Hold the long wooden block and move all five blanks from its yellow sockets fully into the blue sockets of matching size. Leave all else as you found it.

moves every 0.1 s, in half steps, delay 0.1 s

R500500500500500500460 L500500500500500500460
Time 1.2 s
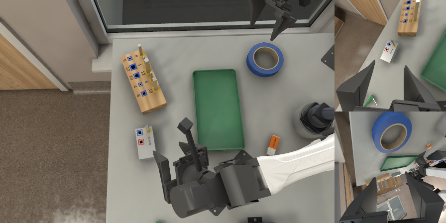C573 R566674362457570443558472423075 L497674280451579535586540530075

R487502504508498506460 L500500500495506502460
R466504509520494515460 L499498502487518507466
R444506507533486524478 L500494504477532513500
R423506501546476533500 L498488508470546518500
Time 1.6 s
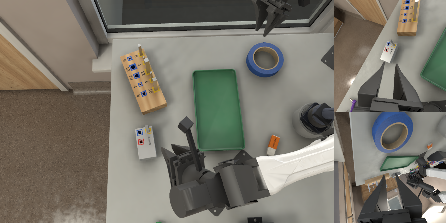C573 R565674361457570444559475423022 L497674280452580536587541527027

R405506487555466542500 L497484514465560525500
R389506470563458548500 L497480519461570527500
R377504455569452554500 L497478523458580530500
R365502444573448560500 L496480525457586532500
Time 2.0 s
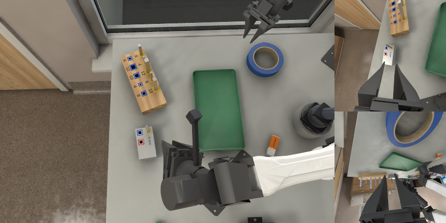C573 R554676356455575452574502433022 L497671283455581538587550497027

R356496439573446563500 L493482526456588533500
R352494437573448567500 L489486526455590535500
R351490432573448569500 L485486528456592538500
R353488427573448569500 L483486529457592539500
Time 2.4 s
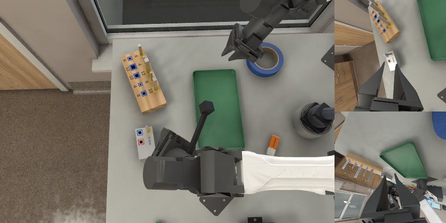C573 R537678343447576461584539462022 L497668288461583541569555453027

R357490424569450567500 L481488528459592540500
R363492425565452565500 L478488529462592539500
R378498431558458557500 L475490532464592540500
R394500439549464550500 L473492535466592541500
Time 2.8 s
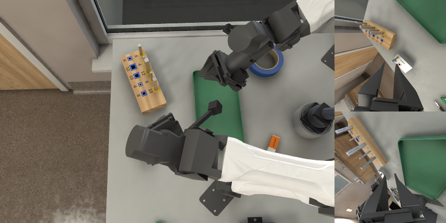C573 R519681330437571468575566498022 L495666294467584543531552421027

R416500450538474540500 L473494540465594543500
R436500463527482530500 L473496544466594543500
R456498475519488521500 L470496550468594544500
L470496554471594543500
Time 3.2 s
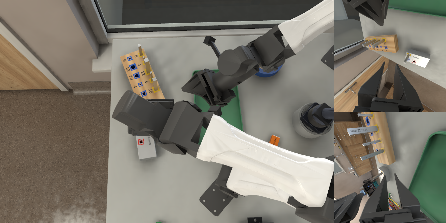C573 R508683322430565471562576520022 L493664302472586544484541410027

R482492495 L470496559473594544500
L471496566473594544500
L475496570475592544500
L480498578476588542500
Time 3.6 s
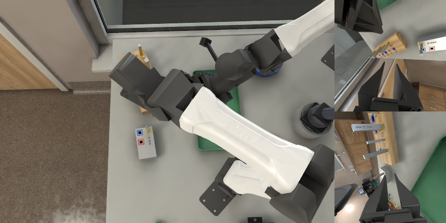C573 R506683321428563471559577524022 L490664312477587545440523424027

L486500576481578537500
L491502570485568533500
L491502556489552526500
L491500543493538519500
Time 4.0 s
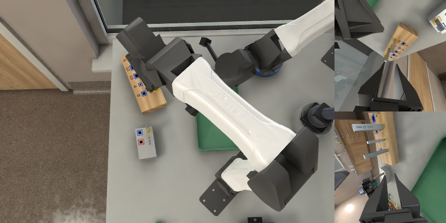C573 R506683321428563471559577524022 L490664324481587545413506451027

L492498529495524513500
L492498516497514510500
hold
hold
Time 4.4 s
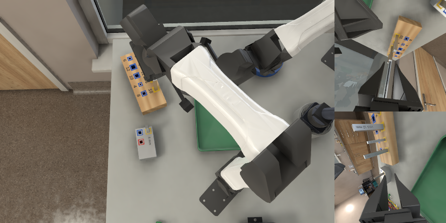C573 R506683321428563471559577524022 L490664328482587545408501462027

hold
R493498501 L491498504502502505500
R488502498498500504500 L483494516504504509500
R477510497496500503500 L475498527507506513500
R460518495494502504500 L469524534504508513500
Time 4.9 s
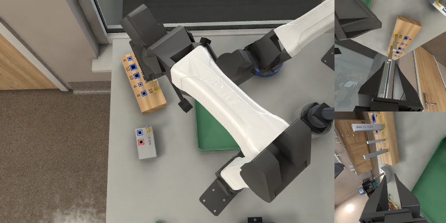C573 R505683321428563471559577523022 L489664329481587546407499463027

R445526494492502503500 L468558535501510512500
R442532495491504504500 L474584534496510507500
R451538495 L478594529493510505500
R472544497496502500500 L482580522495508504500
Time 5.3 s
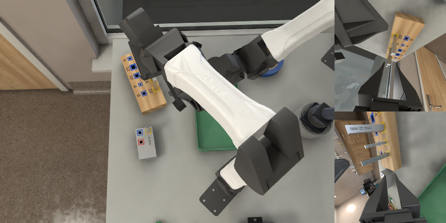C573 R498687321427562471558578521022 L487673332482588544406497467027

R489544499496500498500 L486560513498506504500
R496532498 L488536510500504504500
R498518499498500499500
hold
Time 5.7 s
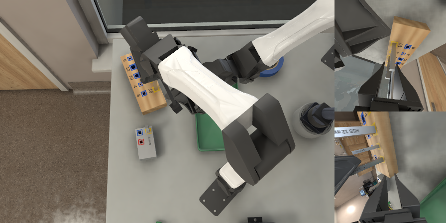C573 R497694321428563471560577521022 L486683333484589542405497469027

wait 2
L495502502
hold
R491500495496502503500 L494506508502498501500
R485498494 L492512516504496500500
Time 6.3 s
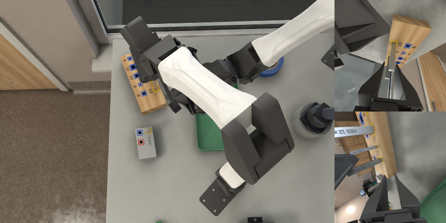C573 R497694321428563471560577521022 L485683333483589543405496469027

R479498493495502504500 L491518518
R479500493 L492518516502496501500
R488512496 L494514512
R500526500499502497500
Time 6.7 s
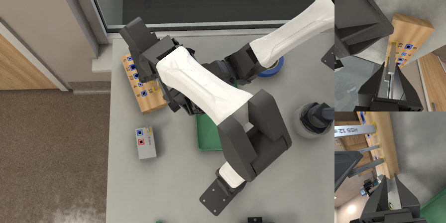C573 R494694320427562471559578520022 L485685335483589543405497468027

R521554504501502485500
R541580508503502472500 L495502504502498501472
R559600512503504463500
R576620519507504452500
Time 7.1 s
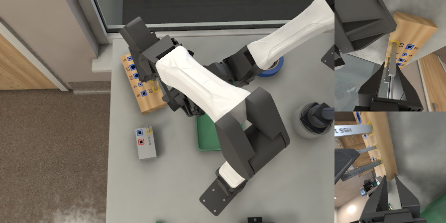C573 R494697320427562471559578520023 L485686335483589543405497468012

R579622521506506449500
R579620521
R579616521
hold
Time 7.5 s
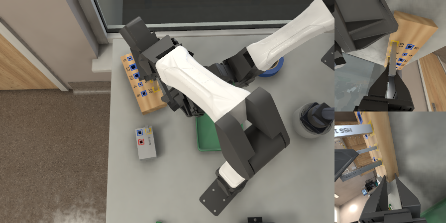C573 R494698320427562471559579520023 L485686335483589543405497468005

hold
hold
R581614522507504447492 L506490492499498497500
L513474484498498495500
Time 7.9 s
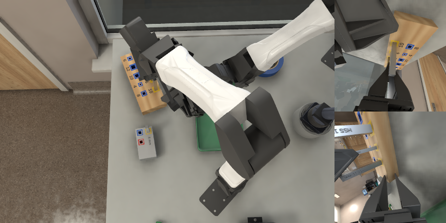C573 R494698320426561471558579519017 L484686335483589543405497468005

R584618521 L513454484498500495500
L508440484498504495500
L490454479491502495500
L470472475483502498500
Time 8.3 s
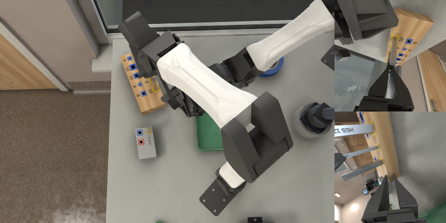C573 R494698320426561471557579519017 L484678335482588544405497468005

L455490488472502501500
L447500507462502503500
L438500533459502506500
L428496553460502508500
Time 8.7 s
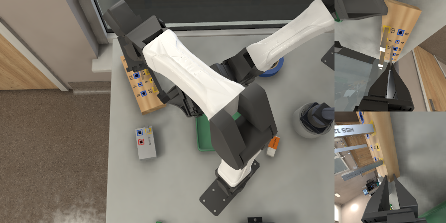C573 R494698320426561471557579519017 L477676337481591537405493468005

L426494570469502511500
L434494576478500511500
L464498565488498510500
L494506546493498505500
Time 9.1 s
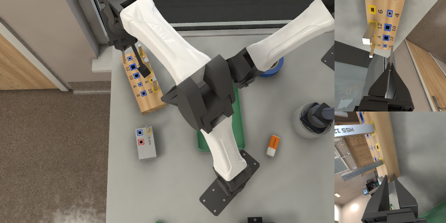C573 R494698320426561471557579519017 L463673354474592529406483470005

L519514521
L523516507496496500500
L518516500
L510512498497496501500
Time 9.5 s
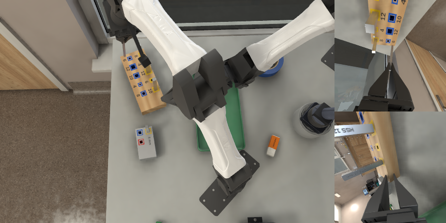C573 R494698320426561471557579519017 L465675357474593526406482471005

L501500503
hold
hold
hold
